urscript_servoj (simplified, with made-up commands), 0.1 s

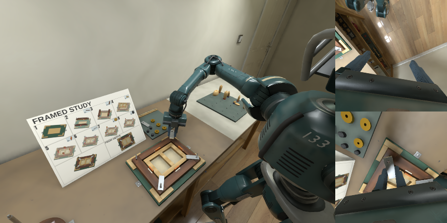R joints 107 62 -122 116 -91 67 146, 409 -276 890, 5 5 -100, -100 7 -5, 21. L joints -19 123 29 124 119 -78 44, 349 290 1057, 0 0 -100, 0 100 0, 110. Torso joints 381. Base. Camera 482 296 1432, -6 -82 -57, -100 3 6
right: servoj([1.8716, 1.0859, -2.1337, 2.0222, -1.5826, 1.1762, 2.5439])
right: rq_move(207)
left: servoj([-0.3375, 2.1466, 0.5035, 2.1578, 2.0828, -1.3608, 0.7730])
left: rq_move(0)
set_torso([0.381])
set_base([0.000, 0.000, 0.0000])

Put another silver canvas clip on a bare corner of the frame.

right: servoj([1.8652, 1.0807, -2.1346, 2.0194, -1.5870, 1.1703, 2.5470])
right: rq_move(232)
